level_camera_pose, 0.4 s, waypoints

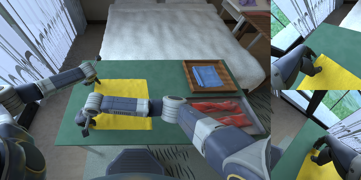R -238 631 205, 13 99 -1, -99 13 7, 30, tips 15 25 124, 24 69 125, 6 69 125, -10 40 65, -21 39 59. L -258 632 486, 27 95 16, 87 -17 -46, 24, tips 17 -20 124, 14 -76 125, 6 -44 74, -10 -41 64, -21 -39 59. Base. Head 0 57. Camera 1461, 0 83 56, 100 0 0
R441658301513599499401513507030t500500500i500500500m500500500r500500500l500500500 L435658371527595516587483454024t500500500i500500500m500500500r500500500l500500500 B500500500 E500500

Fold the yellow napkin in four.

R440658301512599499401512507028i500499500m500499500r500500501l500501501 L435658372527595517587483454016t498495500i501507500r500500502l500500501
